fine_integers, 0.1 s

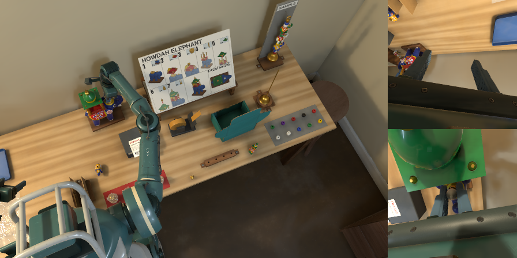R 629 -255 934, 0 28 -96, 100 -3 -1, 17. L 401 210 1006, 48 -32 -82, 56 83 0, 76. Base. Camera -172 -271 2325, 32 -18 -93, -45 -89 2
62890,-25520,93370,-20981,-20337,-2939,1651,40080,21011,100588,7451,24347,-2346,7567,0,0,0

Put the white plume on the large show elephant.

62895,-25512,92120,-20975,-20330,-2884,866,40150,20987,100537,7454,24361,-2351,7567,3,1,1
